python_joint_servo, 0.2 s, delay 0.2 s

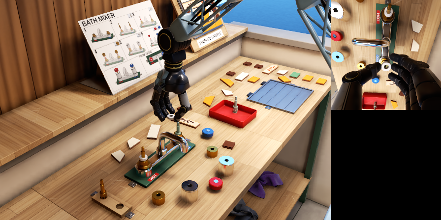R joints 10 34 0 97 1 46 -10, 755 -120 174, 4 0 -100, 100 -1 4, 24, tips 0 -24 176, 30 18 177, 0 24 179, -30 18 177. Torso joints 574. Camera 111 793 820, 52 -70 -49, -81 -59 -2
arm.servo_j([0.180, 0.601, 0.007, 1.687, 0.010, 0.811, -0.170])
arm.gripper.move(0.024)
arm.move_thumb(0.000, -0.024, 0.176)
arm.move_index(0.030, 0.018, 0.177)
arm.move_middle(0.000, 0.024, 0.179)
arm.move_ring(-0.030, 0.018, 0.177)
torso.move(0.574)

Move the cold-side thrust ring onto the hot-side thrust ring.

arm.servo_j([0.028, 0.587, 0.009, 1.706, -0.001, 0.807, -0.008])
arm.gripper.move(0.009)
arm.move_thumb(0.000, -0.022, 0.175)
arm.move_index(0.030, 0.018, 0.178)
arm.move_middle(0.000, 0.017, 0.177)
arm.move_ring(-0.030, 0.021, 0.177)
